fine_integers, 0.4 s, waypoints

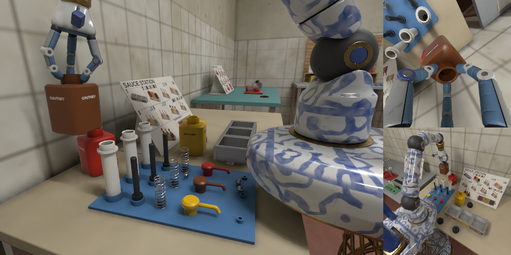R 631 156 301, 22 9 -97, 89 38 24, 40, tips 0 -28 146, 24 14 146, -24 14 146. Base. Camera 186 525 314, 35 -89 -29, -93 -36 -2
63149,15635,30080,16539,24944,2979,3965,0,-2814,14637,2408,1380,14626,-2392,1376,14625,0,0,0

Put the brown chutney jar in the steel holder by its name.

54854,1839,32107,16667,24903,2805,2473,0,-1452,14149,757,395,13894,-784,455,13912,-2,1,1
